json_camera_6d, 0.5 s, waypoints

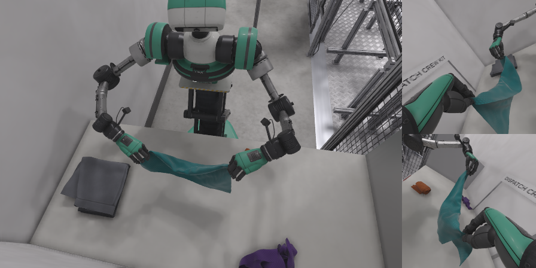R -235 94 965, 33 61 72, 75 29 -59, 0, tips 16 37 126, 22 50 126, 7 53 127, -12 47 122, -27 49 109. L 113 130 818, -37 57 73, 87 -5 49, 0, tips 15 -46 123, 22 -52 126, 4 -45 123, -13 -47 122, -28 -49 109. Base. Camera 1950, -8 -49 -87
{"right": {"position": [-0.235, 0.094, 0.965], "rotation": [0.570, -0.736, 0.366, 0.752, 0.288, -0.593], "gripper": 0.000, "thumb": [0.016, 0.037, 0.126], "index": [0.022, 0.050, 0.126], "middle": [0.007, 0.053, 0.127], "ring": [-0.012, 0.047, 0.122], "little": [-0.027, 0.049, 0.109]}, "left": {"position": [0.113, 0.130, 0.818], "rotation": [-0.315, -0.817, 0.483, 0.872, -0.049, 0.486], "gripper": 0.000, "thumb": [0.015, -0.046, 0.123], "index": [0.022, -0.052, 0.126], "middle": [0.004, -0.045, 0.123], "ring": [-0.013, -0.047, 0.122], "little": [-0.028, -0.049, 0.109]}, "base": [0.000, 0.000, 0.000]}

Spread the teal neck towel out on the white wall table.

{"right": {"position": [-0.285, 0.067, 0.923], "rotation": [0.617, -0.708, 0.343, 0.689, 0.275, -0.671], "gripper": 0.000, "thumb": [0.021, 0.081, 0.102], "index": [0.018, 0.027, 0.114], "middle": [0.005, 0.039, 0.120], "ring": [-0.012, 0.047, 0.122], "little": [-0.027, 0.049, 0.109]}, "left": {"position": [0.129, 0.124, 0.837], "rotation": [-0.292, -0.826, 0.482, 0.901, -0.068, 0.429], "gripper": 0.000, "thumb": [0.021, -0.082, 0.102], "index": [0.019, -0.027, 0.114], "middle": [0.005, -0.040, 0.120], "ring": [-0.013, -0.048, 0.122], "little": [-0.028, -0.050, 0.109]}, "base": [0.000, -0.001, 0.000]}
